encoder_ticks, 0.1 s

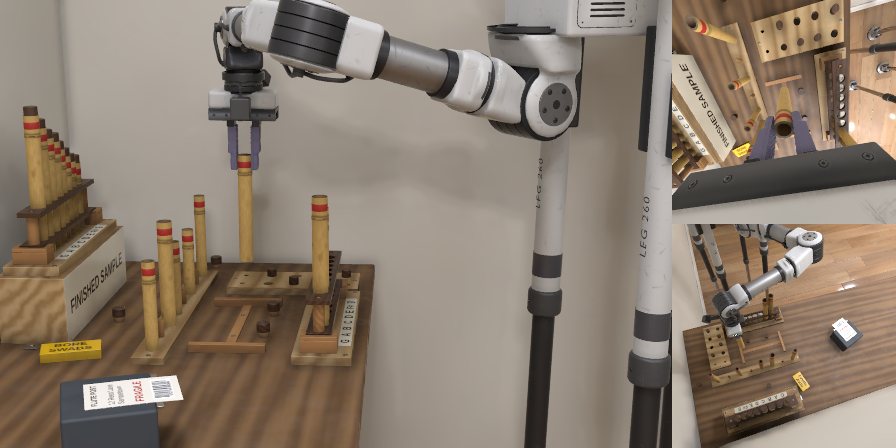R joints -14 107 88 106 74 87 17, 604 -316 1011, 1 -1 -100, -94 33 -1, 23. Torso joints 656. Base. Camera 898 1299 1308, -26 -93 -24, -96 27 -1
1890,3260,3047,3257,2891,3035,2242,23,656,0,0,2048

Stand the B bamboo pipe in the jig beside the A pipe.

1798,3272,3008,3363,2866,3036,2223,20,656,0,0,2048
